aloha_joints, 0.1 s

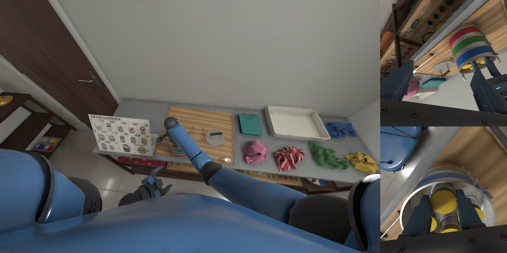R joints -41 28 69 0 -96 84, 472 129 163, 0 0 -100, 68 74 0, 41. L joints 9 -59 144 31 -53 -84, 233 147 240, 59 -32 -74, 76 52 38, 94. Torso joints 827. Base. Camera 100 5 940, 55 4 -84, 7 -100 0
[0.158, -1.026, 2.507, 0.537, -0.932, -1.466, 1.00, -0.721, 0.484, 1.201, 0.000, -1.683, 1.462, 0.44, 0.827, 0.000, 0.000, 0.000]

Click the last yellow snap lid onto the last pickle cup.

[0.156, -1.027, 2.507, 0.536, -0.931, -1.465, 1.00, -0.720, 0.484, 1.193, 0.000, -1.675, 1.462, 0.33, 0.827, 0.000, 0.000, 0.000]
